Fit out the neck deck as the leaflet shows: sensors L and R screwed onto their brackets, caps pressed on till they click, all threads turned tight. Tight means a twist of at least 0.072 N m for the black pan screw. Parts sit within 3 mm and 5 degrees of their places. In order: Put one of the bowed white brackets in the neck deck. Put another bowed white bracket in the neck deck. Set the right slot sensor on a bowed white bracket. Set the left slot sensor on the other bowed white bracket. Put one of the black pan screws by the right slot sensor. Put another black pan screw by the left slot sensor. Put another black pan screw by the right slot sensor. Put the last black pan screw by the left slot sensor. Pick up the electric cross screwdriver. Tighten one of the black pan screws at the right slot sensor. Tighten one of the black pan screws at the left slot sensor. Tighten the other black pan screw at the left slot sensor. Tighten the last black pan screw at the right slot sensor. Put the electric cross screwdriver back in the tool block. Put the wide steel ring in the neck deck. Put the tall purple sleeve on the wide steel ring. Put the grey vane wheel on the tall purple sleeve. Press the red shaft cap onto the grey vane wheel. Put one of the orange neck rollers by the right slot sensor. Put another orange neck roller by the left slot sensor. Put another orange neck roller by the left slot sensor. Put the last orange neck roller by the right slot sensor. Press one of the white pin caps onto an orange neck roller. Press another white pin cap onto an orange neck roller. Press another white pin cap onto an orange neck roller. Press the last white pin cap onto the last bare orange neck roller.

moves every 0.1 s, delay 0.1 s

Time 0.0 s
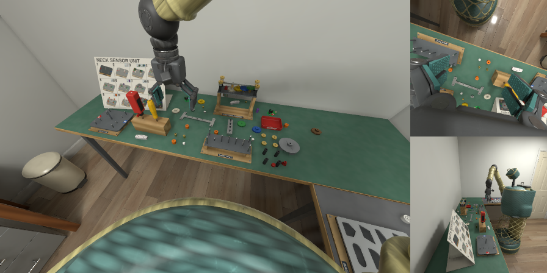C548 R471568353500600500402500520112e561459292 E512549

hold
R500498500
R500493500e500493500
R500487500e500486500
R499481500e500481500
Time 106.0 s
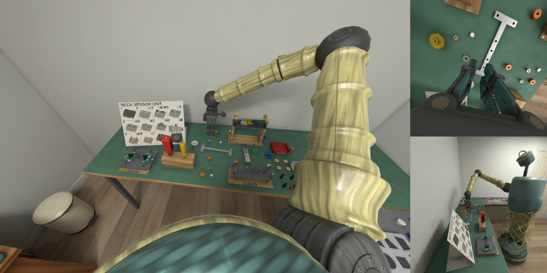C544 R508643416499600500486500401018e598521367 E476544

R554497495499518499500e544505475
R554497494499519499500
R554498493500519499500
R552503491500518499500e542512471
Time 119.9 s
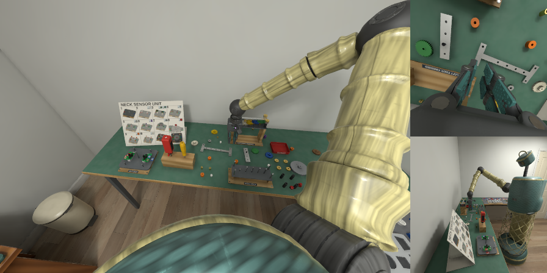C544 R541650407500600501401500511018e608509354 E476544

R545503494e532506479
R538506495e525506483
R531511495
R522518496
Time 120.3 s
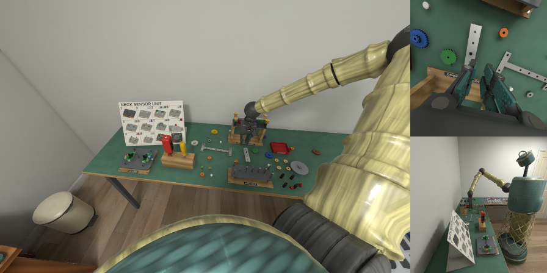C544 R559652405500600500401500511018e622512345 E476544

R514523498e503510505
R507521499e500511508
R503516499
R500508499
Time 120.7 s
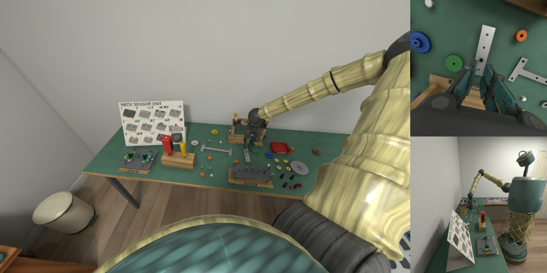C544 R565661404500600500401500511018e625517346 E476544

R499503499
hold
hold
R499506499
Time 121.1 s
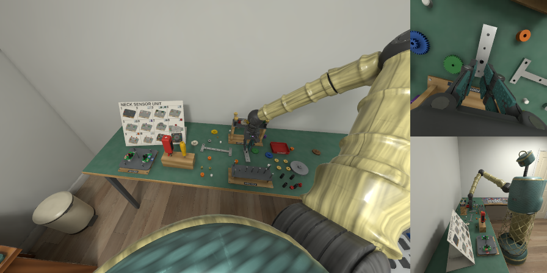C544 R565663404501600500401501511018e624518347 E476544

R499512498
R499512499
R499508499
R500504499e502505501
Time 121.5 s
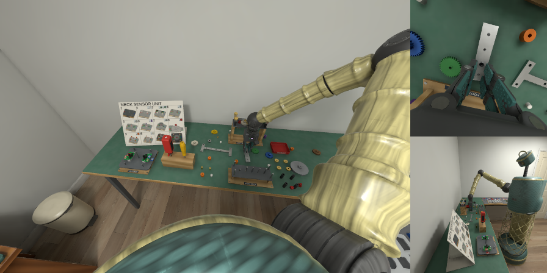C544 R565667403501600500401501511018e623519349 E476544

Re504504499
hold
R499499500
R499499500500500500482
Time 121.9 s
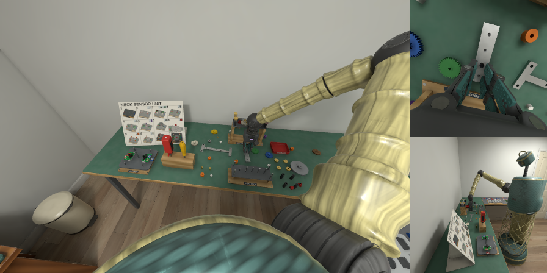C544 R565668403501600500401501511018e623521350 E476544

hold
R500500499
hold
hold
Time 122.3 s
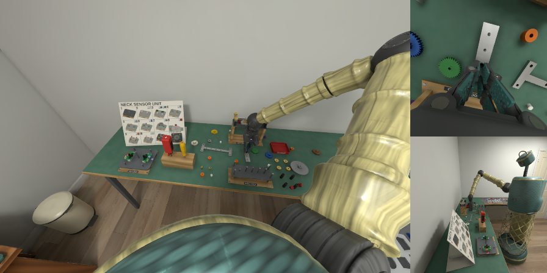C544 R565668403500600500401500511008e623521350 E476544

hold
R499492500
R499482500
R498467500e508485483
R494457500e508481480
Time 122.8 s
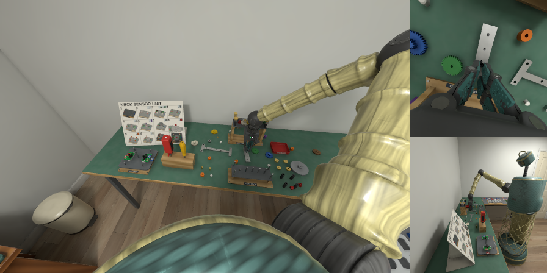C544 R565663403500600500401500511008e624518348 E476544

R481458502500500500500
R466466506
R453481508e471488517
R446493508e464495526
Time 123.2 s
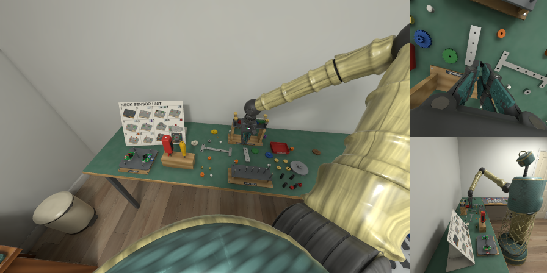C544 R555647405501600501401501511008e622510344 E476544

R445498507
R445498507
R444498506e458496523
R443498505e459499522
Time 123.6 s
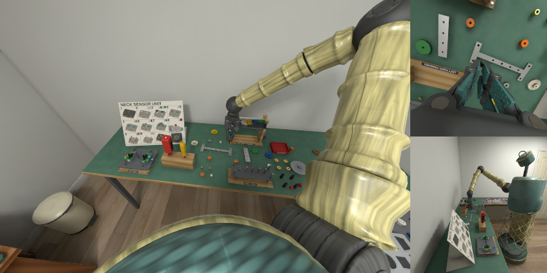C544 R531646408501600500401501511008e604506355 E476544

R444498504e457499520
R444498504e457497517
R444498503e456499516
R444497502e456500514
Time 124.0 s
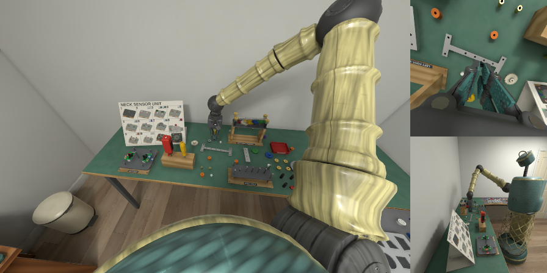C544 R507645409501600500401501511008e584505364 E476544

R444498501e456501512
R444498500e457502511
R444498500e457503509
R444498499e457504508
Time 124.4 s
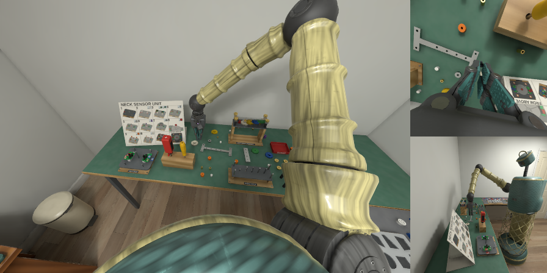C544 R483645409501600500401501511008e565506369 E476544

R445498498e457505506
R445497497e457505505
R445498496e457506504
R444498496e457507502
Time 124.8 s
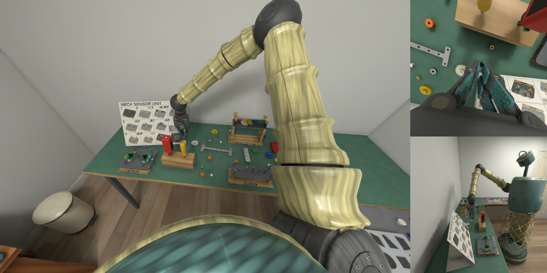C544 R460644408501600500401501511008e545508372 E476544

R444499495e457509501
R445499494e458509499
R445499493e458509498
R445499492e458510497
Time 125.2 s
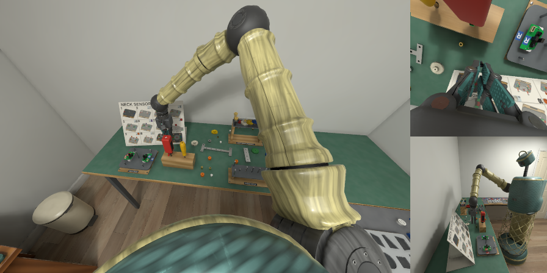C544 R436643406501600500401501511008e526511373 E476544

R445499492e459511495
R445499491e459513494
R445499490e459514493
R446499490501500501500e460514492
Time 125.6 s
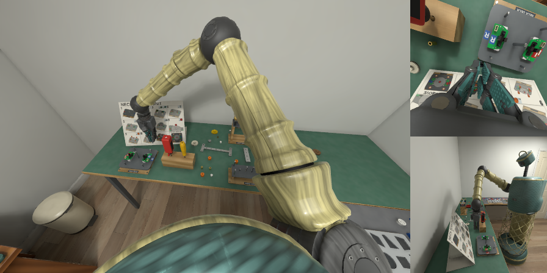C544 R412643402501600500401501511008e508517371 E476544

R448499489e461514490
R451500489e463515490
R458502490e468515491
R466507492e473516492
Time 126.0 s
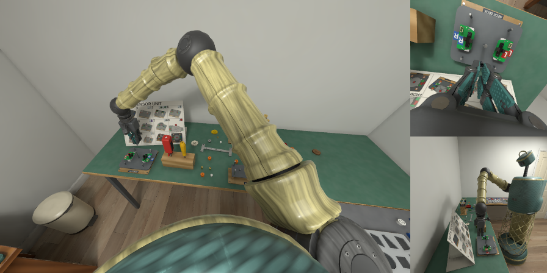C544 R390643397501600500401501511008e491524367 E476544

R475515493e478518495
R482521495
R490524497
R496523499
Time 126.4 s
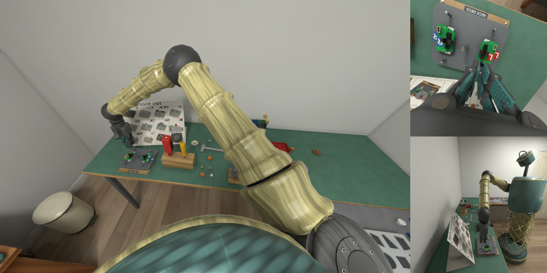C544 R380650395500600500401500511008e480531364 E476544

R500516500
R500509500
R500504500
R500503499
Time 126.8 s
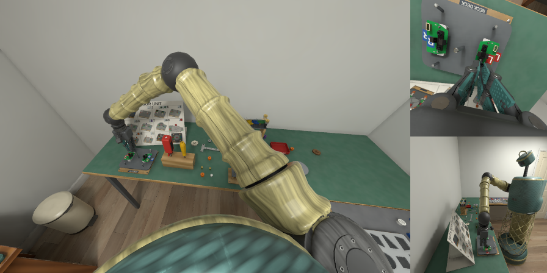C544 R380656394500600500401500511008e478536364 E476544

hold
hold
hold
R500500500
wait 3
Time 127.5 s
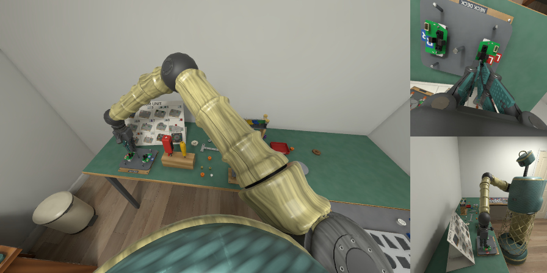C544 R380657394500600500401500511008e478536364 E476544

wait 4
R500500499
R501502499
R501504499
R500504500
R500503500
R500503500
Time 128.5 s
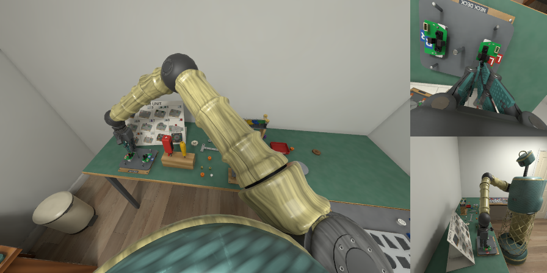C544 R380658394500600500401500511008e477537364 E476544

R500503499
R500503500
R500503500
R500503500
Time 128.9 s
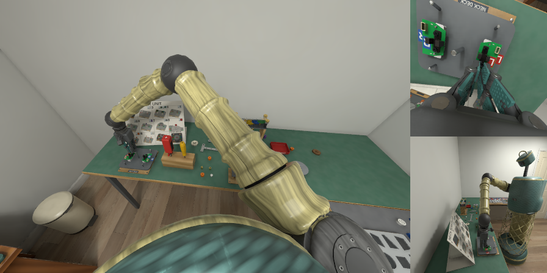C544 R380660394500600500401500511008e477537364 E476544

R500502500
R500501500
hold
hold
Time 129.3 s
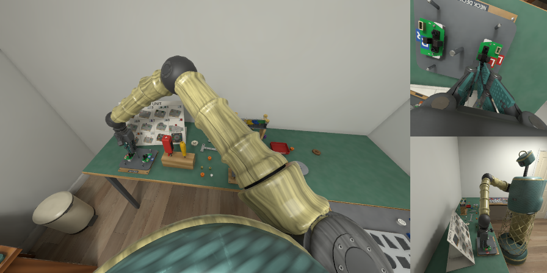C544 R380661394500600500401500511008e477538364 E476544

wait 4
R501500500
hold
hold
hold
R500500500500500500540
R500500500500500500540e502504503
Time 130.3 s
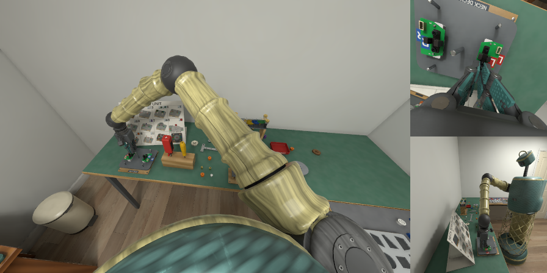C544 R380661394500600500401500511008e477538364 E476544

R500500500500500500540e502504503
R499501500499500500539e500503501
R499500499e499501500
R500500499500500500500
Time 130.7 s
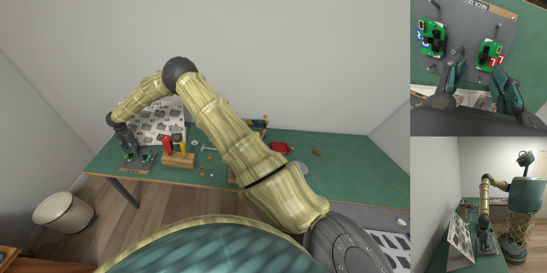C544 R380661394500600500401500512060e477539365 E476544

R500495500
R500488500
R500475500
R501462499500499500500e510477498
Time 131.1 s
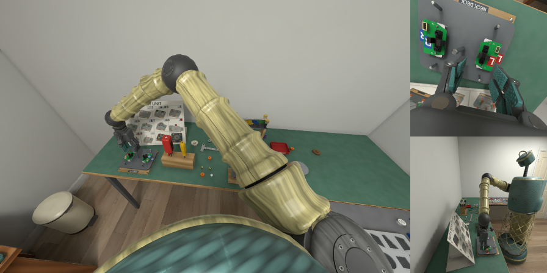C544 R380657394500600500401500512060e478537365 E476544

R507455498500495500500e516473500
R515456497500490500500e524470501
R522463496500485500500
R526473495499483500500
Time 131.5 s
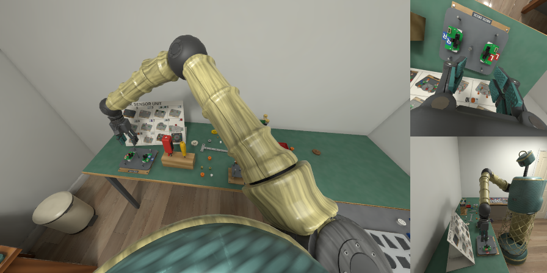C544 R384639393500600501400500501060e485525364 E476544

R526480493499482499500
R526483494499481499500
R527483494500481500500e531486507
R527483494500482500500e532488507
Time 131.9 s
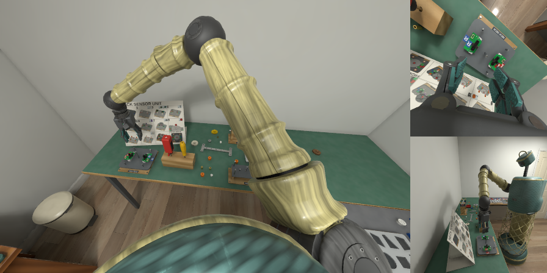C544 R396630391500600500404500474060e497516366 E476544

R527483494499482500500e531489506
R526484494499482499500e530490505
R526484494499482499500e530491504
R526484494500482500500e531491503
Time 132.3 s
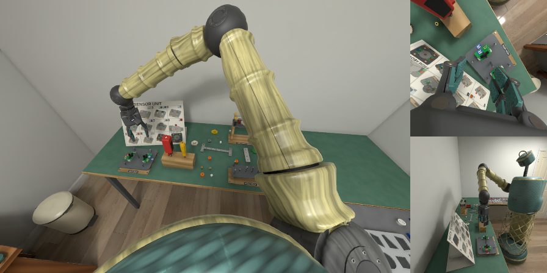C544 R407624388500600500414500449060e511511369 E476544

R527483494500482500500e532491503
R527483493499482499500e531493503
R526483494499481499500e531494502
R525484494500481500500e531494501
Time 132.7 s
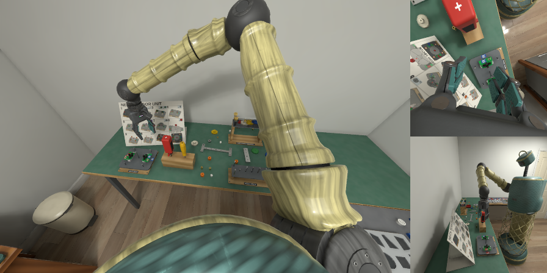C544 R419616386500600500431500427060e525507370 E476544

R526484494500482500500e532495500
R527483494499482500500e532496500
R526483494499482499500e532497500
R526484494500482499500e531498500
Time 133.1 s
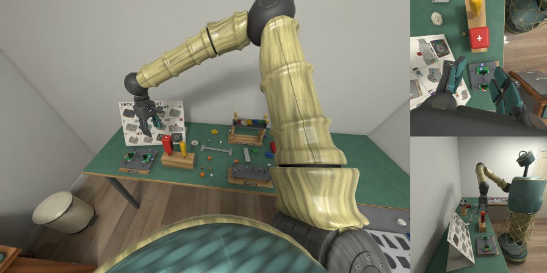C544 R430609384499600500454500411060e539505370 E476544

R525487494500483500500
R524490494499483500500
R521499495499485499500
R516510496500489499500
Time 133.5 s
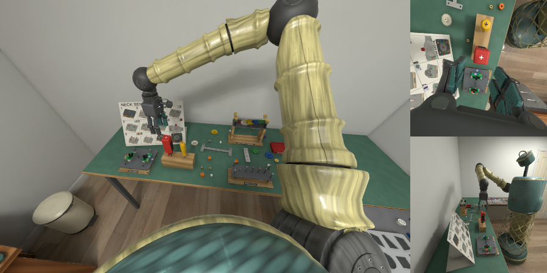C544 R441604381500600500478500402060e552504370 E476544

R510517498500493500500
R505516498e503509505
R502512499500499500500e499507504
R500506499e498504502
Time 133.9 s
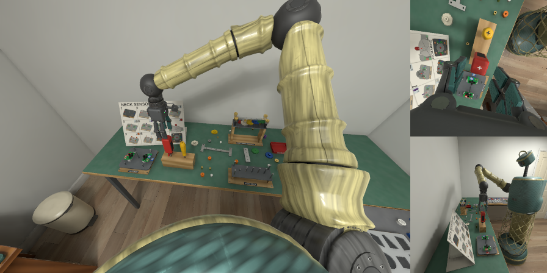C544 R445610380500600500487500401060e556507371 E476544

R499502499
hold
hold
R500510499
R499521498
